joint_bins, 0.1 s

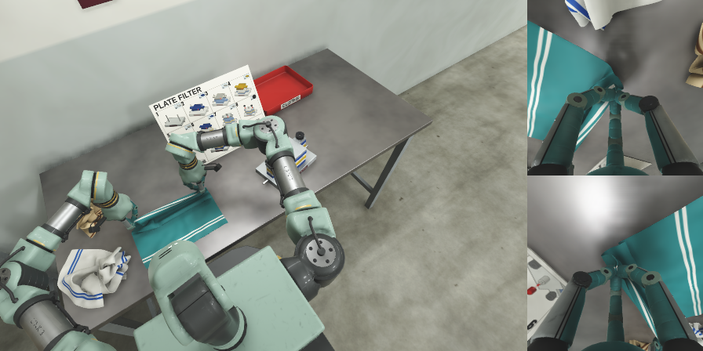R joints 92 23 -100 85 -117 98 92, 551 -101 58, 0 0 -100, -51 86 0, 1, tips 0 -6 147, 7 7 146, -8 6 146. L joints 84 30 -86 86 -131 110 81, 558 160 58, 1 0 -100, 49 87 0, 0, tips 0 5 146, 9 -2 143, -6 -3 145. Torso joints 353. Base. Camera -62 -46 913, 50 -27 -82, -54 -84 -5

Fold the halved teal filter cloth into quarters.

129 128 128 129 128 129 128 80 128 128 128 128 128 128 128 128 128 129 128 128 129 128 129 128 69 128 128 128 128 128 128 128 128 128 128 128 128 128
